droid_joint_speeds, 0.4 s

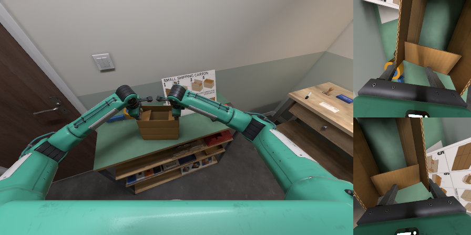R joints 63 15 -70 93 44 -95 -22, 639 2 170, 37 1 -93, 93 -1 37, 82. L joints 50 40 -52 105 47 -92 -41, 639 226 166, 36 0 -93, -93 -1 -36, 79. Torso joints 751. Base. Head 0 48. Camera 132 1 690, 67 0 -74, 0 -100 0

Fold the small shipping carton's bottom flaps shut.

[-0.03, 0.02, -0.02, 0.08, -0.02, -0.03, 0.04, 0.44, -0.04, 0.03, 0.00, 0.07, 0.00, -0.01, 0.05, 0.43, 0.000, 0.000, 0.000, 0.000, 0.00, 0.00]
